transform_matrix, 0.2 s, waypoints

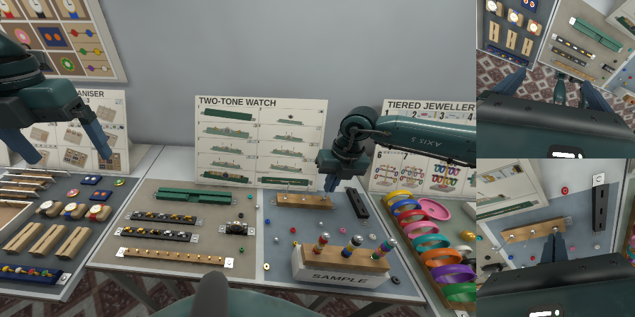R 438 -312 86, 0 -1 -100, -20 -98 1, 2. L 403 259 289, 1 0 -100, 0 -100 0, 110. Base. Camera 114 -10 493, 76 -9 -64, -11 -99 0
right matrix: 0.979 -0.202 0.001 0.438 -0.202 -0.979 -0.011 -0.312 0.004 0.010 -1.000 0.086; gripper: 0.002
left matrix: 1.000 0.001 0.007 0.403 0.001 -1.000 0.004 0.259 0.007 -0.004 -1.000 0.289; gripper: 0.110
base: 0.000 0.000 0.000

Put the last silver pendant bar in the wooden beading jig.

right matrix: 0.980 -0.201 0.002 0.438 -0.201 -0.979 -0.010 -0.312 0.004 0.009 -1.000 0.073; gripper: 0.000
left matrix: 1.000 0.001 0.000 0.403 0.001 -1.000 0.000 0.259 0.000 0.000 -1.000 0.289
base: -0.001 0.000 0.000
